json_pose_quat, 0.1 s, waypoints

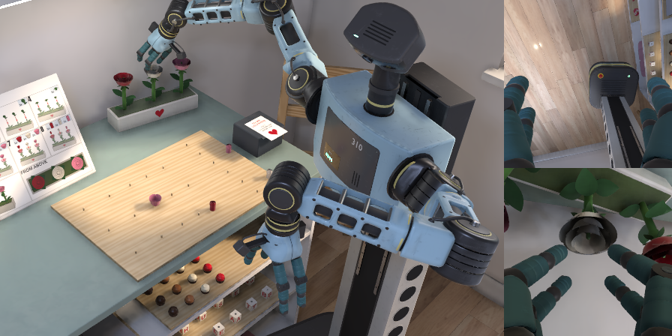R 265 -816 1002, 23 -45 -86, 89 47 -1, 38, tips 19 -28 131, 19 27 131, -19 27 131, -19 -27 131. L 447 233 1110, 0 0 -100, 0 -100 0, 112, tips 19 66 131, 19 -66 131, -19 -66 131, -19 66 131. Base. Camera 960 917 2012, -43 -67 -61, -87 49 8
{"right": {"position": [0.265, -0.816, 1.002], "rotation": [0.221, 0.498, 0.827, -0.138], "gripper": 0.038, "thumb": [0.019, -0.028, 0.131], "index": [0.019, 0.027, 0.131], "middle": [-0.019, 0.027, 0.131], "ring": [-0.019, -0.027, 0.131]}, "left": {"position": [0.447, 0.233, 1.110], "rotation": [0.000, -1.000, 0.000, 0.001], "gripper": 0.112, "thumb": [0.019, 0.066, 0.131], "index": [0.019, -0.066, 0.131], "middle": [-0.019, -0.066, 0.131], "ring": [-0.019, 0.066, 0.131]}, "base": [0.000, 0.000, 0.000]}

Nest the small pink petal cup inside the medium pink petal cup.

{"right": {"position": [0.280, -0.790, 1.022], "rotation": [0.220, 0.495, 0.829, -0.141], "thumb": [0.019, -0.028, 0.130], "middle": [-0.019, 0.026, 0.131], "ring": [-0.019, -0.026, 0.131]}, "left": {"position": [0.447, 0.234, 1.110]}}
